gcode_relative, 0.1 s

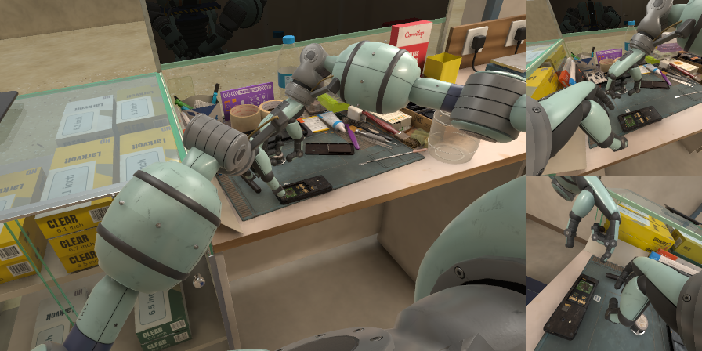R 617 41 36, -20 -1 -98, 4 100 -2, 10, tips 17 29 106, 18 65 108, 6 43 75, -10 40 66. L 530 95 72, 1 -49 -87, -100 -1 -1, 41, tips 15 -8 124, 15 -85 126, 6 -43 74, -10 -41 66. Camera 39 259 447, 78 -24 -58, -33 -94 -7

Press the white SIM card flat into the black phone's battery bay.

T1 G91 G1 X-5.9 Y0.4 Z-5.9 A0.0 B0.3 C0.8 S10.1
T2 G91 G1 X0.0 Y0.0 Z0.0 A0.0 B0.0 C0.0 S41.1
